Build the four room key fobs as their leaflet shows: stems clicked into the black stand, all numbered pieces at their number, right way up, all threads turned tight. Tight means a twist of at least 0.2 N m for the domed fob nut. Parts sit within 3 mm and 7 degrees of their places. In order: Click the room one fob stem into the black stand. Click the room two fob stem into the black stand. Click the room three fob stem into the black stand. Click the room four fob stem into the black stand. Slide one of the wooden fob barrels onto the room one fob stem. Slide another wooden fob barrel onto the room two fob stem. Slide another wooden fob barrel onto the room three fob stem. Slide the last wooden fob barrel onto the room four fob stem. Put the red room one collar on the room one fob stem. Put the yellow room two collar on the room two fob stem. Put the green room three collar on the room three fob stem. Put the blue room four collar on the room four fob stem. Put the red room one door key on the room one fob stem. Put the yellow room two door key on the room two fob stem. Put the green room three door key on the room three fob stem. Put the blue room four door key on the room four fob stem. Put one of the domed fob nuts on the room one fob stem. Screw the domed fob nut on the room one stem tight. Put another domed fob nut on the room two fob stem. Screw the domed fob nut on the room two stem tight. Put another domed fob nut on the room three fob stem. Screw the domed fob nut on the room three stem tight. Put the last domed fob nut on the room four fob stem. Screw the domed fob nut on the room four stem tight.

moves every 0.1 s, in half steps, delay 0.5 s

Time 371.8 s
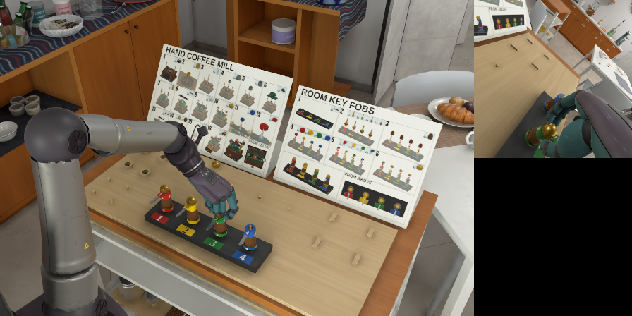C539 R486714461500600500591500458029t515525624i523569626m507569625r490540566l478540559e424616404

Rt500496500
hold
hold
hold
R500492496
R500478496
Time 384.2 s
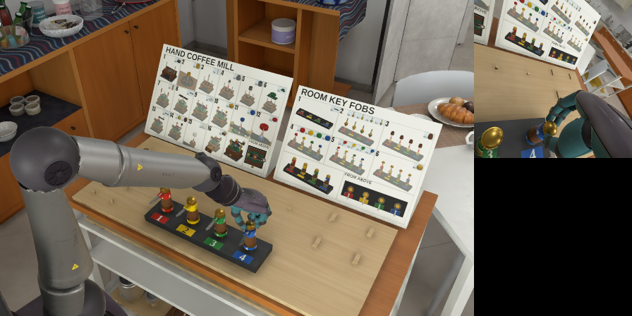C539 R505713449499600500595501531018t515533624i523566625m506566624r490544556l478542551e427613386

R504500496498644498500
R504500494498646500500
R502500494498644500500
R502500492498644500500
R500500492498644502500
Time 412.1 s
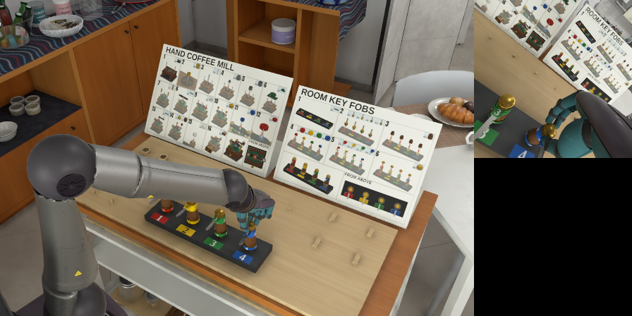C539 R505714449499600499560501580018t515531624i524563625m506563625r490543556l478542551e431614382

R498500498500570498500t505520493i498489496e488502534
R500498498500574498500
R500498498498584498500t504519493m500490496
R500498498498606498500t504520493
R500498498498626498500i498488496
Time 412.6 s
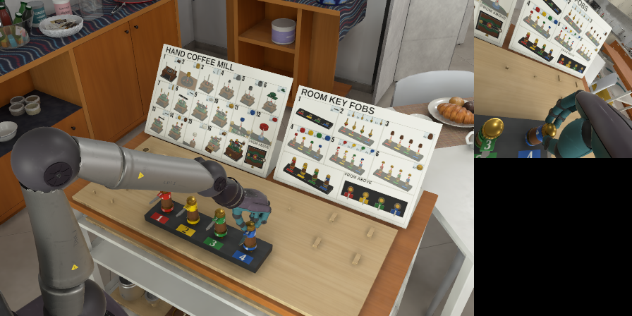C539 R505714449499600500589501546017t514531624i524563625m506563625r490543556l478542551e426613386

R500498498498636498500
R500498498498640500500
R500498498500640500500t502521492
R500498498500640500500
R500498496500640500500
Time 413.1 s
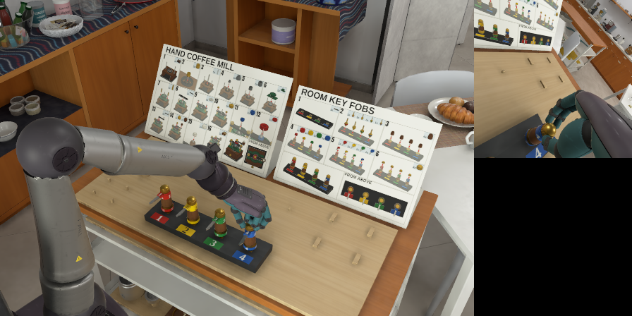C539 R505714449499600500599501483018t516531624i523563625m506563624r490543556l478542551e427615398

R500500496500640502500
R500500496500640502500t502523492
R498498496500640502500
R498498496500640502500
R498498496500624502500t503523492
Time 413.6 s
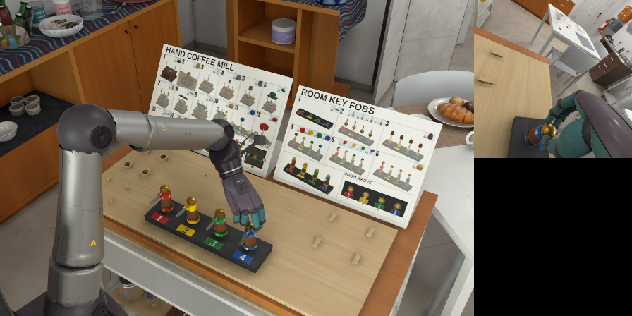C539 R505714449501600501535500406018t516530624i523563625m506563624r490543556l478542551e436625421

R498498496502580502500
R498498496502538502500t503523492i499490497
hold
hold
Rt504521493i498491497m500493497
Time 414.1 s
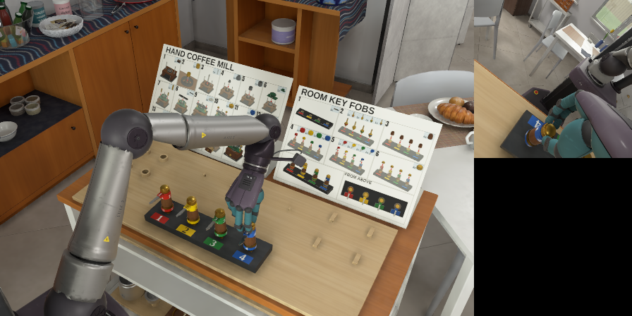C539 R505714449501600499437500422018t515530624i523562624m506562624r490543556l478542551e449636431

Rt503518495i498493498m500494498
R498498498502498500500t501508498i499497499m500497499
R498498498502492500500t500499500i500501500m500501500
R498498498502470500500t500498500i501503500m500503500
R500500498502446500500t500497500i501504500m500505500
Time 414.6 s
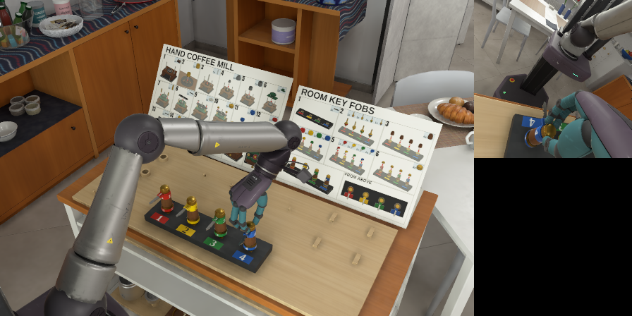C539 R505714449500600499419499441018t514529624i524562625m506562624r490543556l478542551e451637431

R500500498500412500500
R500500498500386500500i500502500m500502500
R500498498500368500500t500499500i500501500m500501500r500499502l500499501
R500496500500360500500i499502500m500501500r500497503l501497503
R500498500500358500500t501500500i499502501r500498506l500499504
R500498500500356500500t501500500m500501501r500499504l500499503e442438411
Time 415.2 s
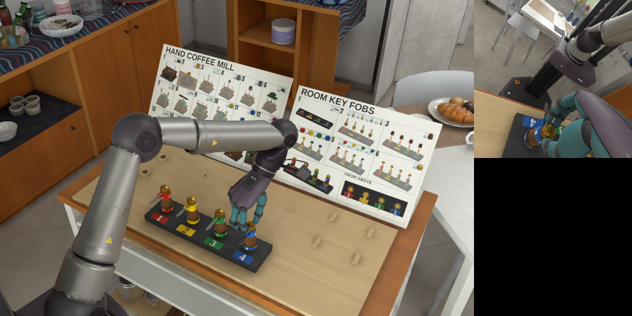C539 R505714449500600500433500426025t514525624i524565625m506566625r490543556l478542551e448635431

R500498498500356498500r500500503l500501504
R500498498500356498500i500501500r500500502l501499504
R498500500502356498500r500500502l501499504
R498502500502358500500r500500502
R496502498502372500500r500500502
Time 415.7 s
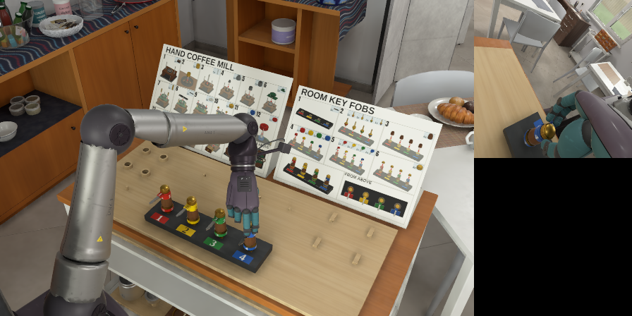C539 R505714449499600500524500403028t514525624i524568625m506568625r490540560l478540554e434624420

R496500498500390498500r500500502
R496500498502404498500
R500498498502426498500
R502498496502456498500
hold
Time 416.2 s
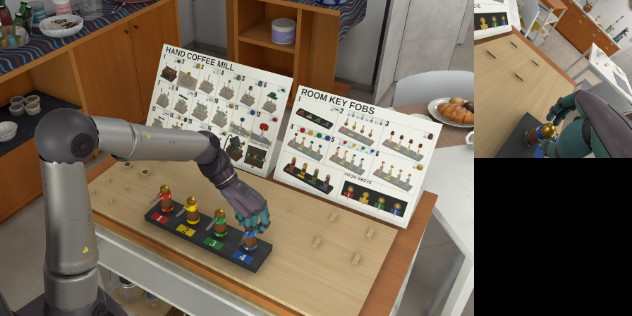C539 R505714449499600500596501473029t515525624i524569625m506569626r490540564l479539559e427615397

R500498498
hold
hold
Rt500505500i500495500m500494500
R500500498500502500500
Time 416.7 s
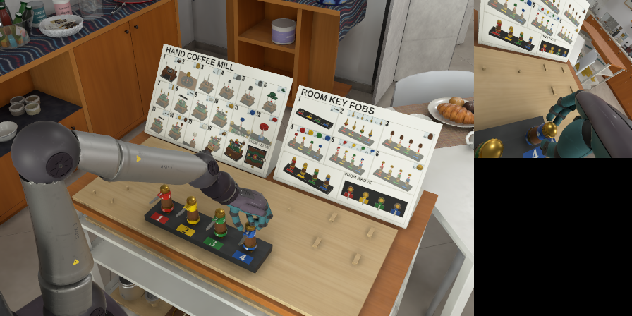C539 R505714449500600499595500530029t515525624i524569625m506569626r491540565l479539559e425613389

Ri500495500m500494500
R500500498500502500500t500504500i500494500m500500499
Rt501506498i500497499m500496498
R498500498500502500500t502519494i499491497m500490496r500501498l500501498
Rt502524492i498489496m499487495r500500497l501500497
R498498498500506500500t502522492
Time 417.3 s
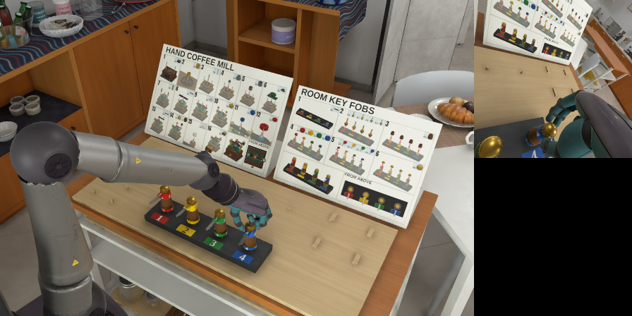C539 R505714449500600500595500530022t515528624i524565626m506565626r491540565l479539559e425613389

R500498498500518500500t502522492i498489496m499487495r499500497l501500498
R500498498500536500500r499500497l500500498
R500498498500552500500l500500498
R500498498500564500500r500501497l500500498
R500498498500568500500
